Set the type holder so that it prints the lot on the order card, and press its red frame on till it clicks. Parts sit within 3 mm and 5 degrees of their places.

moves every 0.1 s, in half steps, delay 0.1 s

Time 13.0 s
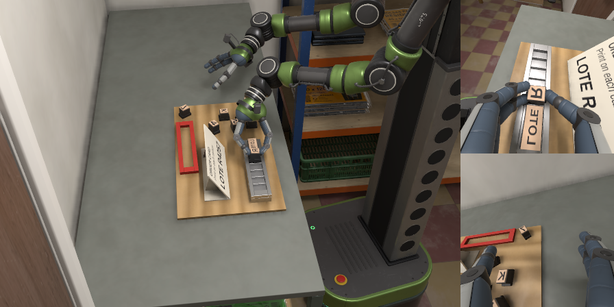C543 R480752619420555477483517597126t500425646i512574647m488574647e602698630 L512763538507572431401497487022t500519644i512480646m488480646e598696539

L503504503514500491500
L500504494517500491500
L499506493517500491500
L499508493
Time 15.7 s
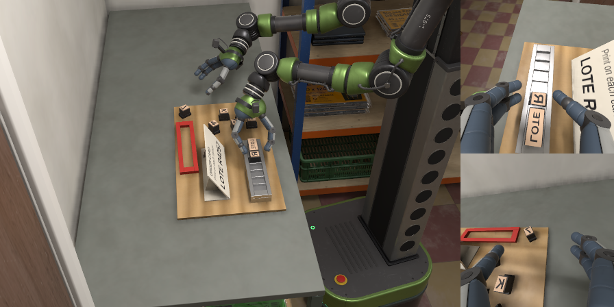C543 R472755612427561469469511595104t500439646i512560647m488560647e590699633 L513757536514579440401505484049t500534645i512467647m488468647e600697536

R440520449521458487500t500512500i500488500m500488500 L583412411500464500500
R440522449521460490500t500511500i500489500m500489500 L589416405499462499500
R447526456518466493500t500511500i500489500m500489500 L590418403499458499500
R459528465514474494500t500511500i500488500m500488500 L589420402499456499500
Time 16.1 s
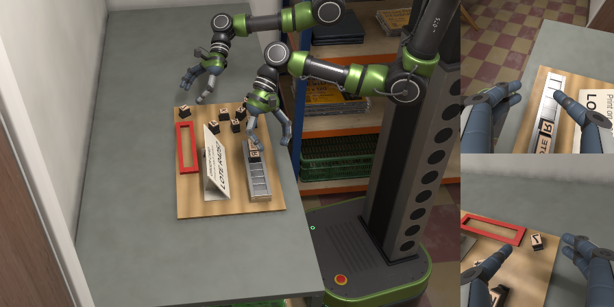C543 R462759604439569461449504586075t500453646i512545647m488545647e570698635 L525743523524579444406505467050t500534645i512467647m488468647e610699531

R474522477t500512500i500489500m500489500 L589420402497454500500
Rt500512498i500491499m500491499 L591420402497452500500
Rt500502500i500497500m500497500 L591420402499452499500
Rt500511498i500491499m500491499 L591420402499452499500
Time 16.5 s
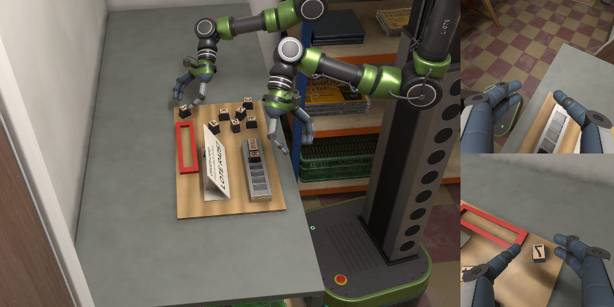C543 R457763600446573459440500580048t500467645i512533647m488533647e559695634 L539730507537579451416505445050t500534645i512467647m488468647e617699528

Rt500499500i500499500m500499500 L591422402499452499500
L590422401499454499500
Rt500495501 L590422401499456499500
L590422401499458499500
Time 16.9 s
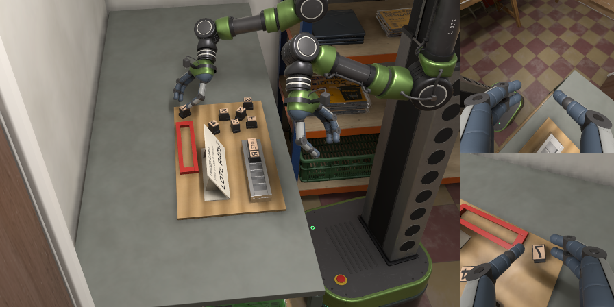C543 R457763600446573459439500580042t500470645i512529646m488529646e558695634 L554718492548579462433505426050t500534645i512467647m488468647e621699527

L589426405499464499500
L583432411499468499500
L570442426499476499500
L553456443497482497500
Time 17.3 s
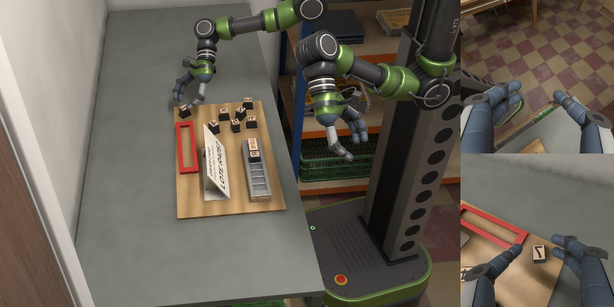C543 R457763600446573459439500580045t500468645i512530646m488530646e558695634 L567706477555579474451506413050t500534645i512467647m488468647e620699527

L534472466
hold
hold
hold
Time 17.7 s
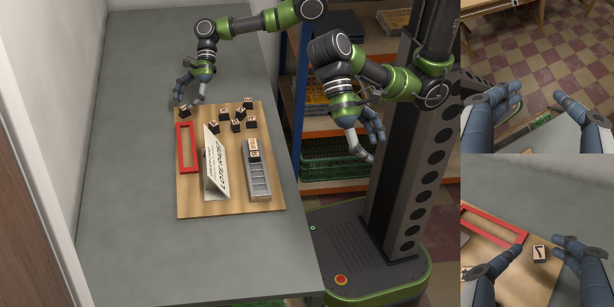C543 R457763600446573459439500580045t500468645i512530646m488530646e558695634 L574700470558579478457506410050t500534645i512467647m488468647e618699527

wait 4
R503498500
hold
hold
R504516504508502489500t500504500i500496500m500496500
R506534506514502480500t500505500
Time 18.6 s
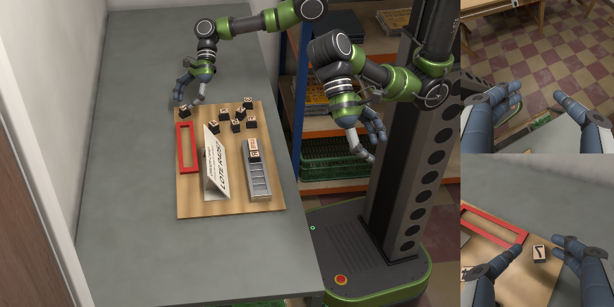C543 R457763600446573459439500580045t500468645i512530646m488530646e559695634 L574700470558578477458505410050t500534645i512467647m488468647e618699527

R503540506514502480500t500505500i500495500m500495500
R503534503t500505500i500496500m500496500
R501522501t500505500i500496500m500496500
Rt500505500i500496500m500496500
